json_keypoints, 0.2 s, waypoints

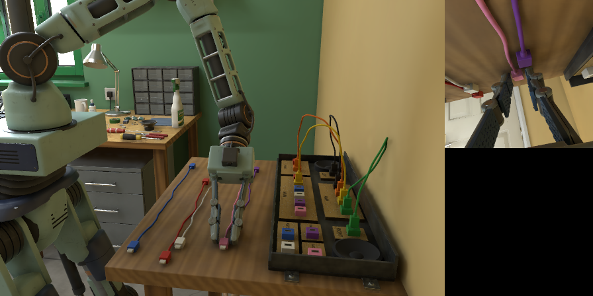R 460 -91 23, 3 -77 -64, 100 3 0, 24. Base. Camera 567 -712 384, -17 94 -29, 98 17 -1
{"arm": {"points": [456.6, 0.9, 99.9, 437.9, -91.8, 22.9, 481.8, -90.3, 22.9]}, "base": [0.0, 0.0, 0.000]}

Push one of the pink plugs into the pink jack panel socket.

{"arm": {"points": [457.2, 1.2, 100.6, 449.8, -91.0, 23.4, 469.7, -90.4, 23.4]}, "base": [0.4, -0.4, 0.000]}
